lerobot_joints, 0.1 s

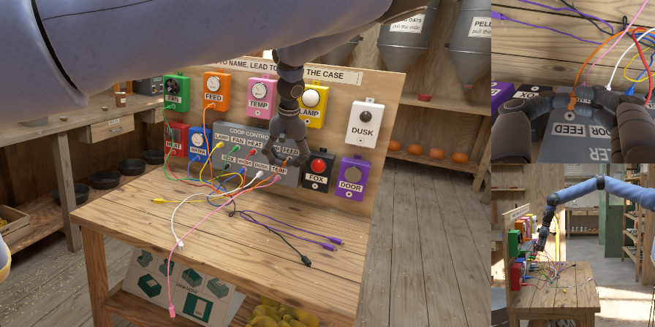R joints 113 40 -123 95 -59 5 43, 897 -288 162, 26 6 -96, -21 98 1, 5, tips 0 -16 160, 15 11 159, -15 12 161. Torso joints 722. Base. Camera -6 -683 542, 80 48 -37, 54 -84 8
{"j1.pos": 113.0, "j2.pos": 40.4, "j3.pos": -122.9, "j4.pos": 95.4, "j5.pos": -59.1, "j6.pos": 5.4, "j7.pos": 42.8, "grip.pos": 3, "thumb_x.pos": 0.0, "thumb_y.pos": -15.6, "thumb_z.pos": 159.7, "index_x.pos": 15.2, "index_y.pos": 10.9, "index_z.pos": 158.8, "middle_x.pos": -15.2, "middle_y.pos": 12.2, "middle_z.pos": 161.0, "t1.pos": 722.2, "forward.pos": 0.0, "left.pos": 0.0, "turn_left.pos": 0.0}

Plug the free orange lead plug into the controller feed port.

{"j1.pos": 112.9, "j2.pos": 40.1, "j3.pos": -122.8, "j4.pos": 94.4, "j5.pos": -58.8, "j6.pos": 6.3, "j7.pos": 40.8, "grip.pos": 0, "thumb_x.pos": 0.0, "thumb_y.pos": 0.1, "thumb_z.pos": 149.6, "index_x.pos": 15.2, "index_y.pos": 1.8, "index_z.pos": 153.7, "middle_x.pos": -15.2, "middle_y.pos": -2.7, "middle_z.pos": 153.0, "t1.pos": 722.2, "forward.pos": 0.0, "left.pos": 0.0, "turn_left.pos": 0.0}
